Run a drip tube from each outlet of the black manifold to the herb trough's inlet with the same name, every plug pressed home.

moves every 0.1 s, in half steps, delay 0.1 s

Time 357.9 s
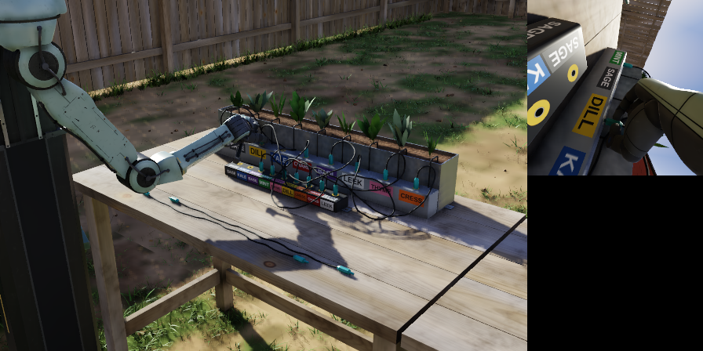C522 R497659737571543556441494581000t521542629i524567632m508554575r486551567e409645630

R498546499t505525484i506475481
R498550499
R498546499
hold
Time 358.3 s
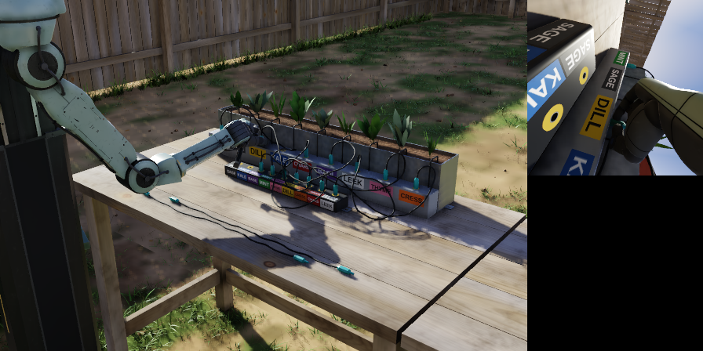C522 R497662737572542556441493581000t517543628i524568632m508554575r486551567e409645630

hold
R496518501t505513494i503486492
R494502500t501500500i500499500
R494500500t500499500i500501500
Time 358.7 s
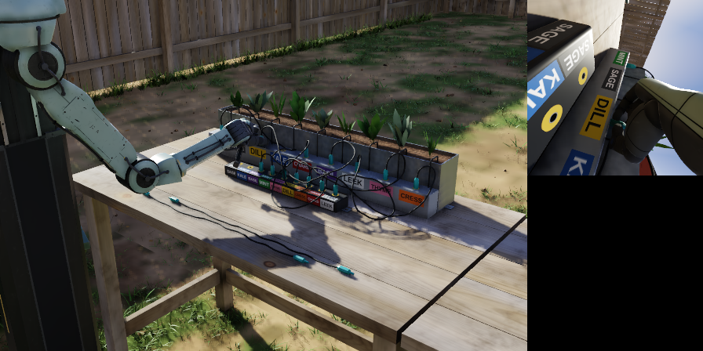C522 R497662737571543555441493581000t517543628i525567632m508554575r486551567e409645630

R494502498
R494498498t500499500i499502500
R493496496
R485494489t500496499i499505499m500500501r500500501
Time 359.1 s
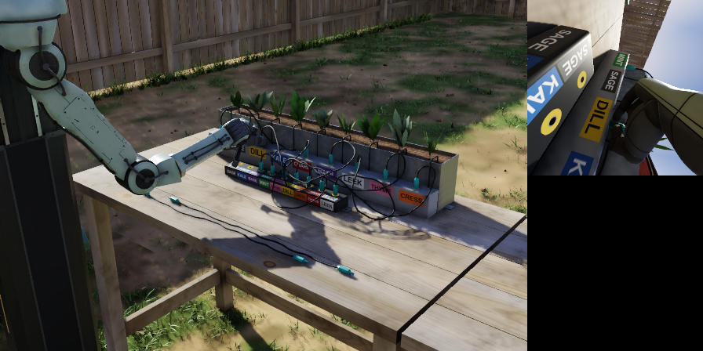C522 R496662736571544555441493581002t517540628i524569632m508554575r486551567e408646630

R473488479t503491501i499509499m500499506r500498506
R462472467500502500500t504489502i499511498m500497509r500497508
R458456455501504504500t504489502i499511499m500498509r500497508
R470446438501516515500t503493500m500500507r500499506
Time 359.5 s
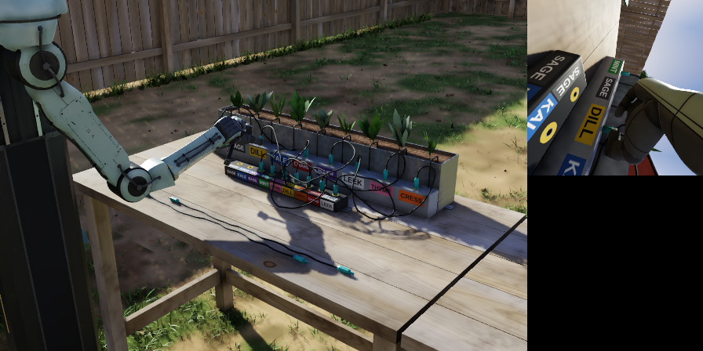C522 R489657731571544555442493581016t520530629i523579631m508552583r486549574e403649626

R486446424502528526500t502498499m500501505r500500504
R506456416506538533500t501501499
R522470412506546540500
R529478409507548542500r500500501
